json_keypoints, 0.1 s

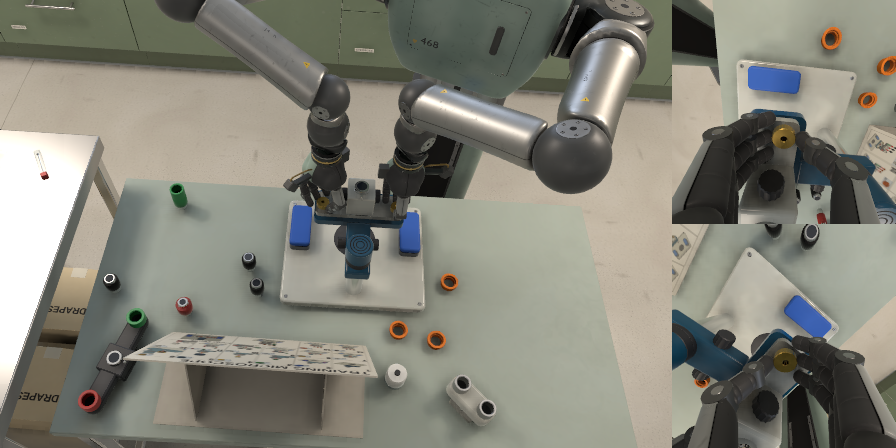R 360 -163 187, 1 0 -100, -43 -90 -1, 25, tips 0 -21 145, 23 18 147, 0 22 147, -23 17 147. L 303 -16 187, 0 0 -100, 92 39 0, 24, tips 0 21 145, 23 -18 147, 0 -20 147, -23 -18 147. Base. Camera 1007 97 1182, -51 -18 -84, -40 91 5
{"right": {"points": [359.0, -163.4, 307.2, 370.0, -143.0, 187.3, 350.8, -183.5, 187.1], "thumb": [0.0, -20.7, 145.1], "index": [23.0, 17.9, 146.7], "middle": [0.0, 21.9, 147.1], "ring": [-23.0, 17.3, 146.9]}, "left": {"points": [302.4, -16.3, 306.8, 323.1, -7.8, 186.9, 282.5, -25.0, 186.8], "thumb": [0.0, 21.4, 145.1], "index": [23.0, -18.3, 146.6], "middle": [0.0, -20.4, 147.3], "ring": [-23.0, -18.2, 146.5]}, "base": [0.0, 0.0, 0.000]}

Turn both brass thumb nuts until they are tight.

{"right": {"points": [359.4, -163.6, 307.0, 366.1, -150.8, 187.1, 354.9, -175.7, 186.9], "thumb": [0.0, -2.7, 137.1], "index": [23.0, 9.9, 142.7], "middle": [0.0, 10.9, 143.1], "ring": [-23.0, 9.3, 142.9]}, "left": {"points": [303.5, -15.7, 306.4, 316.1, -10.3, 186.5, 291.3, -21.0, 186.4], "thumb": [0.0, 1.4, 136.1], "index": [23.0, -9.3, 142.6], "middle": [0.0, -7.4, 142.3], "ring": [-23.0, -9.2, 142.6]}, "base": [0.0, 0.1, 0.000]}
